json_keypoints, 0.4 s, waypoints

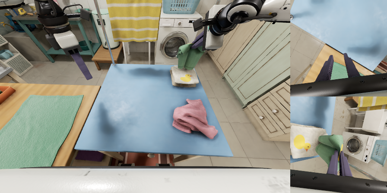R 648 -248 1005, 73 -3 -69, 69 -2 73, 6. L 484 256 955, 0 0 -100, -79 -62 0, 36. Base. Head 0 52. Camera 145 0 1228, 61 0 -79, 0 -100 0
{"right": {"points": [560.3, -245.0, 1087.5, 638.5, -247.8, 995.6, 656.6, -248.2, 1014.8]}, "left": {"points": [483.8, 255.9, 1075.3, 461.7, 238.6, 955.3, 505.7, 273.2, 955.3]}, "base": [0.0, 0.0, 0.000], "head": [0.001, 0.909]}

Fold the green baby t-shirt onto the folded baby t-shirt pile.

{"right": {"points": [592.7, -246.3, 1079.6, 672.4, -249.4, 989.1, 689.4, -249.9, 1007.6]}, "left": {"points": [484.1, 256.2, 1075.4, 462.0, 238.9, 955.4, 505.9, 273.5, 955.4]}, "base": [0.1, 0.0, 0.000]}
